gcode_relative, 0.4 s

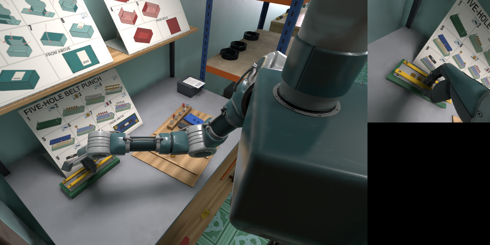R 603 -116 59, 0 1 -100, 92 -39 0, 6, tips 15 35 124, 23 56 126, 7 57 125, -11 43 56, -22 42 50. Base. Camera 141 264 736, 20 -73 -66, -96 -29 3

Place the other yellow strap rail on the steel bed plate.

G91 G1 X-0.9 Y1.2 Z-3.0 A0.0 B0.0 C0.0 S0.0
